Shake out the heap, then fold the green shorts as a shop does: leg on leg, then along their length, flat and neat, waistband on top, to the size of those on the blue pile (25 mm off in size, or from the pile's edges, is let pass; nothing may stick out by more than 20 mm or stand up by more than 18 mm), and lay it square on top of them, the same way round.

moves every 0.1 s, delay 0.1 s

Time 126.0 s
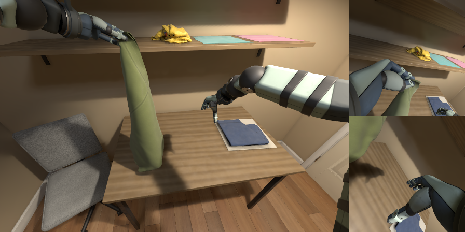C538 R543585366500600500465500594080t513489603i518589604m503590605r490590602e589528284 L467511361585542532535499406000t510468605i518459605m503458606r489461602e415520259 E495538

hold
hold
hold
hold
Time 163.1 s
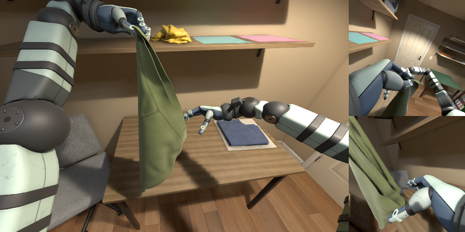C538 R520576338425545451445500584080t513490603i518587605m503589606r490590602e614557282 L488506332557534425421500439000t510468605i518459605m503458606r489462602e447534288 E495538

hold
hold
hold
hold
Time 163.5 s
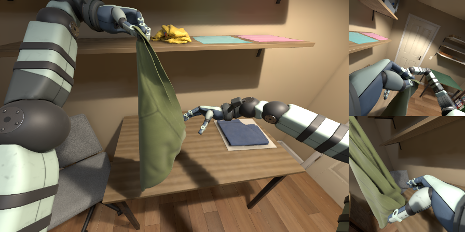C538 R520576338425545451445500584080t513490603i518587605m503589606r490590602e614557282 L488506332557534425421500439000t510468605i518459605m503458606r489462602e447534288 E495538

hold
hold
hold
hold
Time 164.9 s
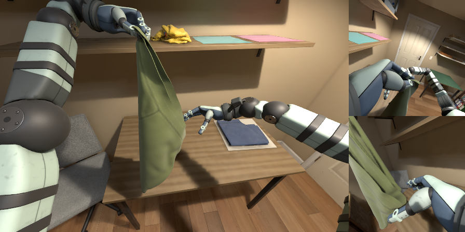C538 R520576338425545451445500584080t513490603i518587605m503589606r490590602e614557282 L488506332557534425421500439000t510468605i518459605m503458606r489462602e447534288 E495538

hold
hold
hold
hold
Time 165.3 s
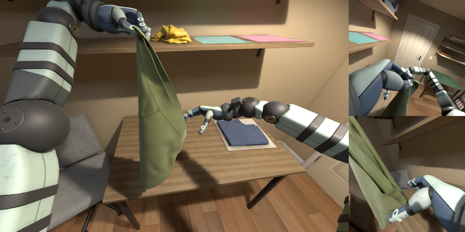C538 R520576338425545451445500584080t513490603i518587605m503589606r490590602e614557282 L488506332557534425421500439000t510468605i518459605m503458606r489462602e447534288 E495538

hold
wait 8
R497502497
R494505495
R491507493
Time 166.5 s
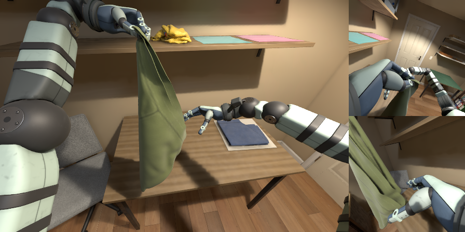C538 R520577338426545451445500583080t513489603i518587605m503589606r490590602e613557282 L488506332557534425421500439000t510468605i518459605m503458606r489462602e447534288 E495538

R489507492
R487506493
R486506493
R485505493
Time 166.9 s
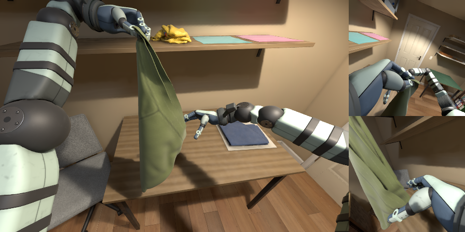C538 R515580335425545451445500584080t513489603i518587605m503589606r490590602e613558283 L488506332557534425421500439000t510468605i518459605m503458606r489462602e447534288 E495538

R485503494
R487501495e495503507
R490500496
R494500497
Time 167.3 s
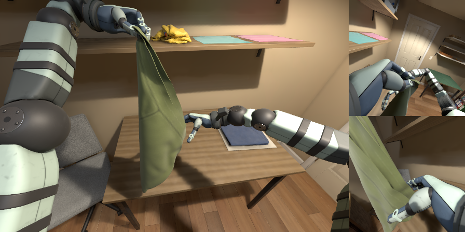C538 R510582333426545451445500583080t513489603i518587605m503589606r490590602e611559285 L488506332557534425421500439000t510468605i518459605m503458606r489462602e447534288 E495538

hold
hold
hold
hold
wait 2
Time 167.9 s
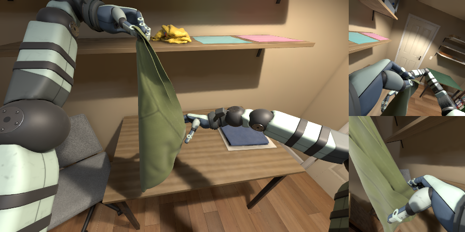C538 R509582333426545451445500584080t513489603i518587605m503589606r490590602e611559285 L488506332557534425421500439000t510468605i518459605m503458606r489462602e447534288 E495538

hold
hold
hold
hold
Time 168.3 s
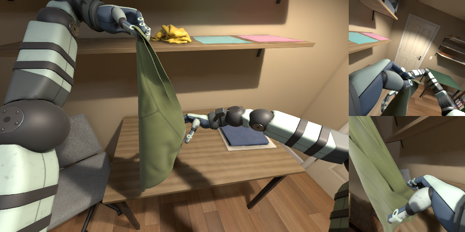C538 R509582333425545451445500584080t513489603i518587605m503589606r490590602e611559285 L488506332557534425421500439000t510468605i518459605m503458606r489462602e447534288 E495538

hold
hold
hold
hold
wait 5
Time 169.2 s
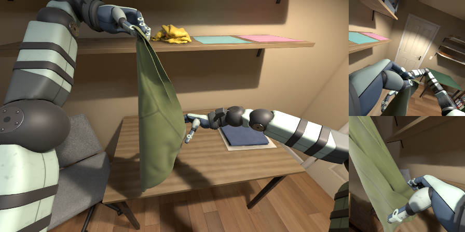C538 R509582333425545451445500584080t513489603i518587605m503589606r490590602e611559285 L488506332557534425421500439000t510468605i518459605m503458606r489462602e447534288 E495538

hold
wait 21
Rt500506501i500499500r500498500
R499498499t500509501i500496500m501496499r500495500
R499497499t500509501i500496500r500495500
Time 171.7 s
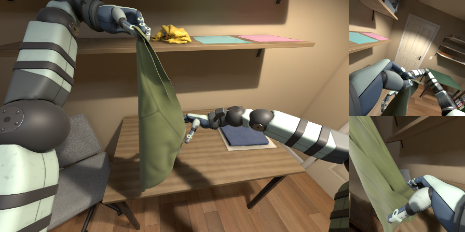C538 R509582333425545451445500584080t513493604i518585605m503589606r490589602e611558285 L488506332557534425421500439000t510468605i518459605m503458606r489462602e447534288 E495538

R499496498t500507500i500499499m500496499r500495500
Rt500506500m500494500r500494500
R500497498t500506500i500503498m500494500r500494500
R500497499t500507500i500505498m500494500r500495500
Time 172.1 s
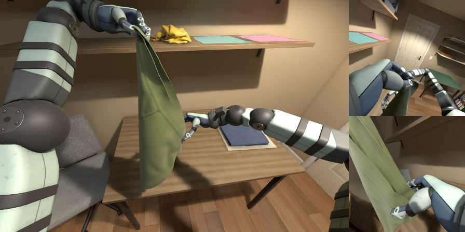C538 R509581333426545451445500583065t513502604i517579607m503582605r490581602e611558285 L488506332557534425421500439000t510468605i518459605m503458606r489462602e447534288 E495538

R499497499t500507500i500508498m500494500r500495500
Rt500506500m500494500r500494500
Rt500505500m500495500r500495500
Rt500504500m500495500r500495500
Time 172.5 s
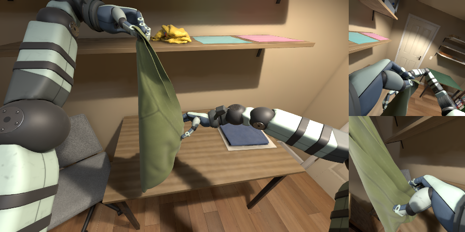C538 R509580333425545451445500584057t513510604i517586605m504574605r490574602e611558285 L488506332557534425421500439000t510468605i518459605m503458606r489462602e447534288 E495538

R500499498t500503500m500495500r500495500
Rt500503500m500495500r500495500
Rt500503500m500495500r500495500
R499499499m500496500r499495500
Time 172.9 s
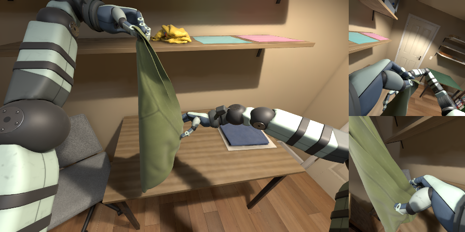C538 R509580333425545451445500584051t513514604i517587605m504568605r490568602e611558285 L488506332557534425421500439000t510468605i518459605m503458606r489462602e447534288 E495538

Rt500503500m500495500r499495500
Rm500496500r500495500
R499499498t500503500m500496500r500495500
Rm500496500r500495500
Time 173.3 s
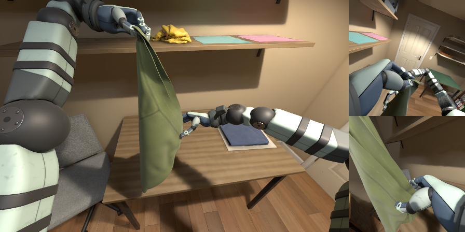C538 R509580333425545451445500584046t513517604i517587605m504563605r489562602e611558285 L488506332557534425421500439000t510468605i518459605m503458606r489462602e447534288 E495538

Rt500503500m500496500r500495500
Rm500496500r500495500
Rt500503500m500496500r500495500
Rt500503500m500496500r500495500
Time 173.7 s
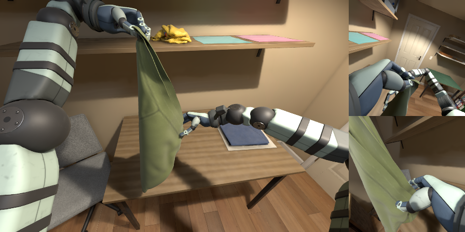C538 R509580333426545451445500584040t513519604i517587605m504558605r489556602e611558285 L488506332557534425421500439000t510468605i518459605m503458606r489462602e447534288 E495538

R499498499t500503500m500496500r500495500
Rt500503500m500496500r500495500
Rt500503500m500496500r500495500
Rt500503500m500496500r500495500
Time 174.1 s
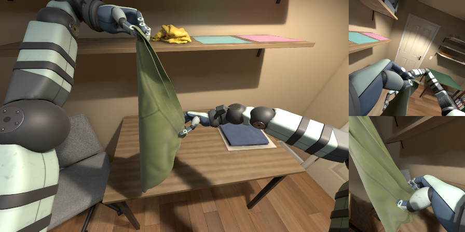C538 R509579333425545451445500584035t513523604i517587605m504553605r489550602e611558285 L488506332557534425421500439000t510468605i518459605m503458606r489462602e447534288 E495538

Rt500503500m500496500r500495500
Rt500503500m500496500r500495500
Rt500504500m500496500r500495500
Rm500496500r500495500
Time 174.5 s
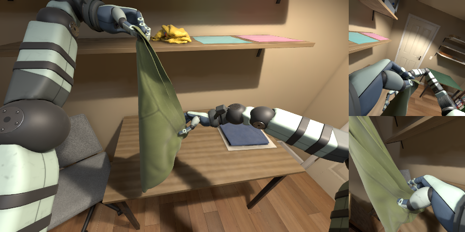C538 R509579333425545451445500584029t513526605i517587605m504548605r489544602e611558285 L488506332557534425421500439000t510468605i518459605m503458606r489462602e447534288 E495538

Rt500504500m500496500r500495500
Rt500504500m500495500
Rt499504500m500495500
Rt499504500m500495500
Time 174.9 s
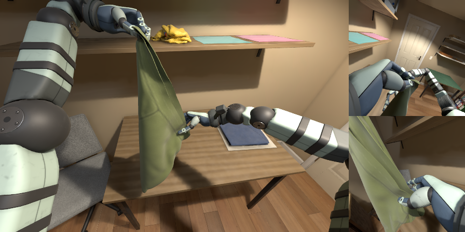C538 R509579333425545451445500584022t513530605i517587605m504543605r489538602e611558285 L488506332557534425421500439000t510468605i518459605m503458606r489462602e447534288 E495538

Rt500505500m500495500
Rt500506499
Rt500508499
Rt500509498i500499500m500496498r500504500
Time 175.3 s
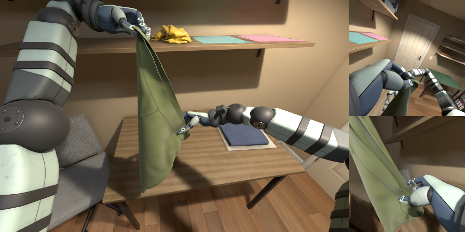C538 R509579333425545451445500584020t513531606i517587605m503541607r489538602e611558285 L488506332557534425421500439000t510468605i518459605m503458606r489462602e447534288 E495538

Rt501519493i500491503m501492496r500519500
Rt503530485i500483503m501489493r500517500
Rt504533481i500481503m501487492
Ri500486501
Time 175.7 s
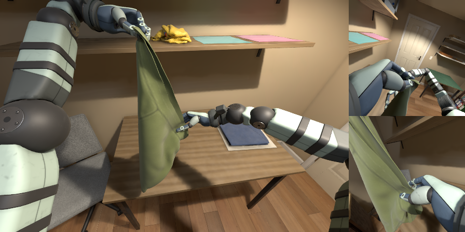C538 R509579333425545451445500584000t519549599i517572608m504540606r489555602e611558285 L488506332557534425421500439000t510468605i518459605m503458606r489462602e447534288 E495538

Rt498516489
Rt497509494
hold
hold
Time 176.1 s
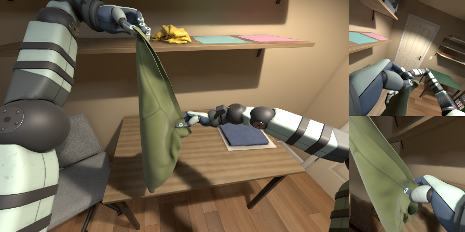C538 R509579333425545451445500584000t519555596i517569608m504535603r489556602e611558285 L488506332557534425421500439000t510468605i518459605m503458606r489462602e447534288 E495538

hold
hold
hold
hold
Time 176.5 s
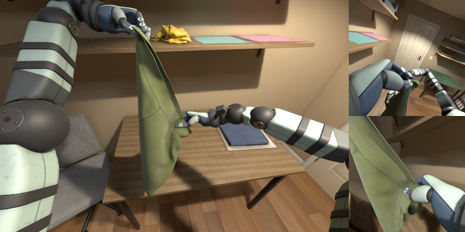C538 R509579333425545451445500584000t519555596i517569608m504535603r489556602e611558285 L488506332557534425421500439000t510468605i518459605m503458606r489462602e447534288 E495538

hold
hold
hold
hold
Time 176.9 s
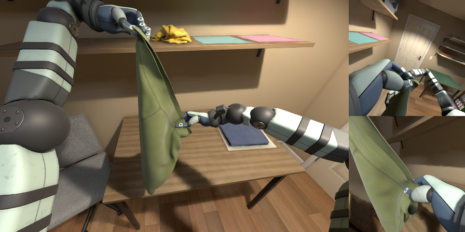C538 R509579333425545451445500584000t519556596i517569608m504535603r489556602e611558285 L488506332557534425421500439000t510468605i518459605m503458606r489462602e447534288 E495538

hold
hold
hold
hold
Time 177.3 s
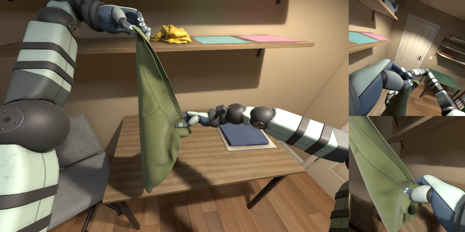C538 R509579333425545451445500584000t519556596i517569608m504535603r489556602e611558285 L488506332557534425421500439000t510468605i518459605m503458606r489462602e447534288 E495538

hold
hold
hold
hold
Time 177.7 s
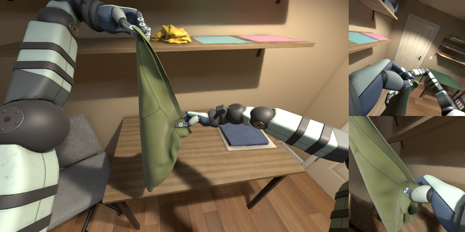C538 R509579333425545451445500584000t519556596i517569608m504535603r489556602e611558285 L488506332557534425421500439000t510468605i518459605m503458606r489462602e447534288 E495538

hold
hold
hold
hold
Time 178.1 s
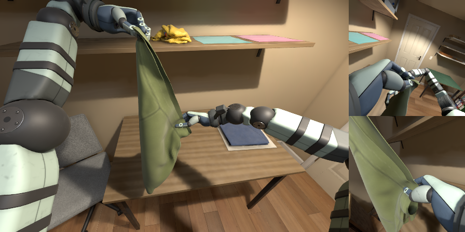C538 R509579333425545451445500584000t519556596i517569608m504535603r489556602e611558285 L488506332557534425421500439000t510468605i518459605m503458606r489462602e447534288 E495538

hold
hold
hold
hold
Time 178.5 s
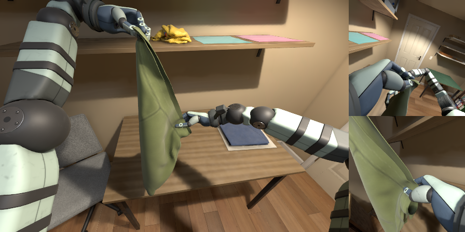C538 R509579333425545451445500584000t519556596i517569608m504535603r489556602e611558285 L488506332557534425421500439000t510468605i518459605m503458606r489462602e447534288 E495538

hold
hold
hold
hold
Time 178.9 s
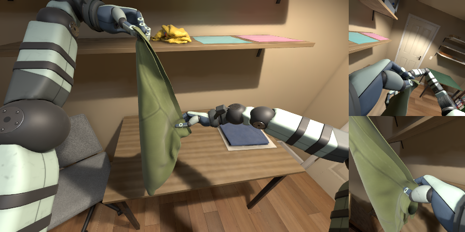C538 R509579333425545451445500584000t519556596i517569608m504535603r489556602e611558285 L488506332557534425421500439000t510468605i518459605m503458606r489462602e447534288 E495538

hold
hold
hold
hold
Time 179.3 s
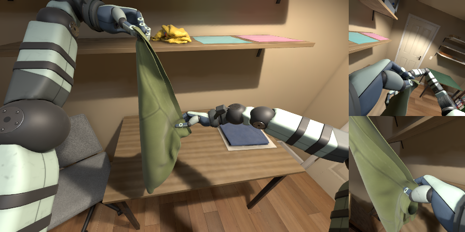C538 R509579333425545451445500584000t519556596i517569608m504535603r489556602e611558285 L488506332557534425421500439000t510468605i518459605m503458606r489462602e447534288 E495538

hold
hold
hold
hold
hold
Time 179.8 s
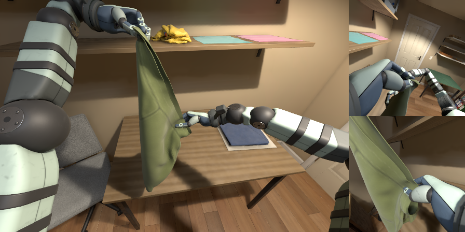C538 R509579333425545451445500584000t519556596i517569608m504535603r489556602e611558285 L488506332557534425421500439000t510468605i518459605m503458606r489462602e447534288 E495538

hold
hold
hold
hold
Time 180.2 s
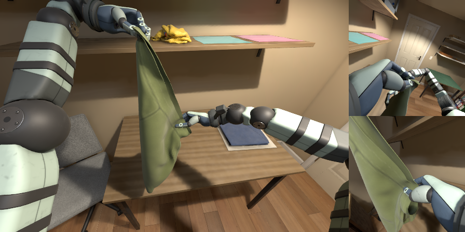C538 R509579333425545451445500584000t519556596i517569608m504535603r489556602e611558285 L488506332557534425421500439000t510468605i518459605m503458606r489462602e447534288 E495538

hold
hold
hold
hold
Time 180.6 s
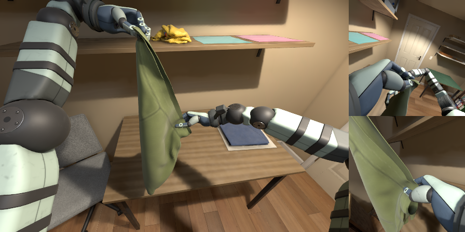C538 R509579333425545451445500584000t519556596i517569608m504535603r489556602e611558285 L488506332557534425421500439000t510468605i518459605m503458606r489462602e447534288 E495538

hold
hold
R504496499501502498500 L494500497500497500500e475501497
R509493499502503497500 L489502496500495500500e452501491
R512489499503503495500 L482504493500492500500e446500485
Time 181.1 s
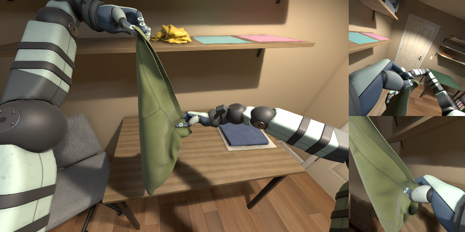C538 R510578333425547453447500585000t519556596i517569608m504535603r489556602e611556283 L487506332559534427422500437000t510468605i518459605m503458606r489462602e436534285 E495538

R515486499504504493500 L479504493500490500500
R518485499504505493500 L479505495500489500500
R518485500504505493500 L482505496500488500500
R517485501504505492500 L484506497500488500500
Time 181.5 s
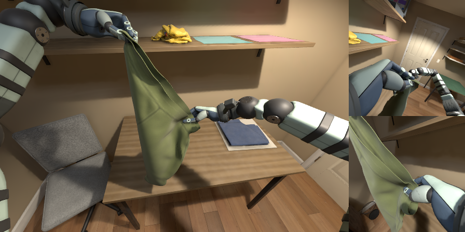C538 R518573334427556461452500588000t519556596i517569608m504535603r489556602e615552278 L479508331569534436432500426000t510468605i518459605m503458606r489461602e418534277 E495538

R515484500504505492500 L484506497500489500500
R513484500503505493500 L484507497500489500500
R512484500503505493500 L486507496500489500500
R511484499503505493500 L487507496501489501500
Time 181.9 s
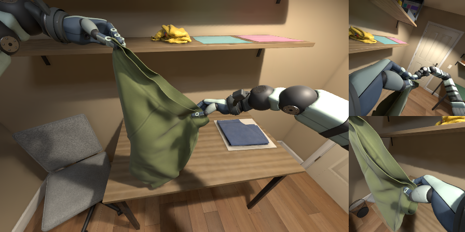C538 R524567336431566469459500591000t519556596i517569608m504535603r489556602e615547274 L473512331579534449446500416000t510468605i518459605m503458606r489461602e407534267 E495538

R511484499503505493500 L488507497501489502500
R510483499503505493500 L489508497500489501500
R509483499502505493500 L490508497500489501500
R508483500502505492500 L490509497501489501500
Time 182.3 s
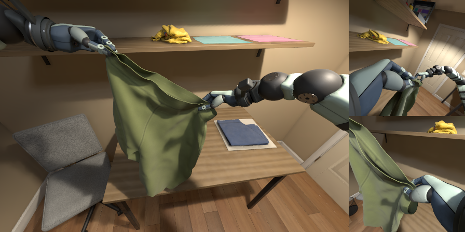C538 R529560336437574478467500594000t519556596i517569608m504535603r489556602e613540271 L468516331586535463461499408000t510468605i518459605m503457606r489461602e400533258 E495538

R508483500503504492500 L491509497501489501500
R507482499503504493500 L492510497500489502500
R507480499502505493500 L493511497500489502500
R506479499502506492500 L495511496500490502500
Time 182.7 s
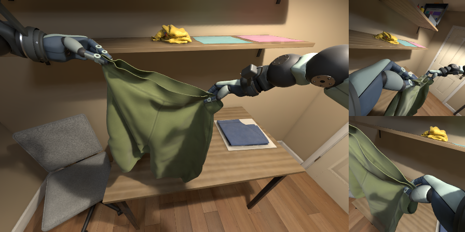C538 R533553337444582485473500596000t519556596i517569608m504535603r489556602e609533269 L464520330590537479477499403000t510468605i518459605m503457607r489461603e396534250 E495538

R505478499502506491500 L495512497500489502500
R504477499502506490500 L495514497501489502500
R504475499502506491500 L495515498501489502500
R504474499502506491500 L495515498500489502500e492509492
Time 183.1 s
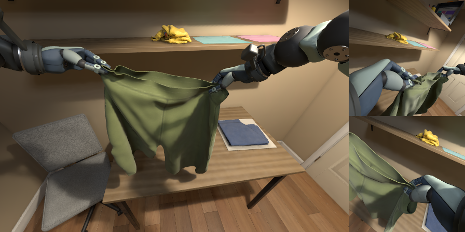C538 R535544337455589492482500598000t519556596i517569608m504535603r489556602e601523266 L462527330592540494493500400000t509468605i518459605m503457607r489461603e392535243 E495538

R503475499501506491500 L497515498500489502500e492511496
R502480500501505493500 L498513498500492502500e494508497
R502485500501504495500 L499509498500494501500e496505498
R503491499 L500504498
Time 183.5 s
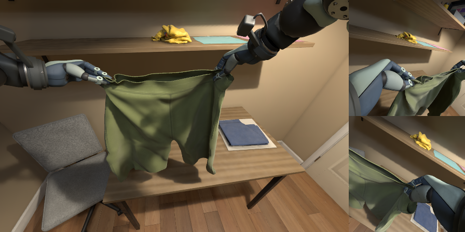C538 R536534338465594497490500600000t519556596i517569608m504535603r489556602e591515263 L461533331591542507507500400000t509468605i518459605m503457607r489461602e390539241 E495538

hold
L501499499
hold
hold
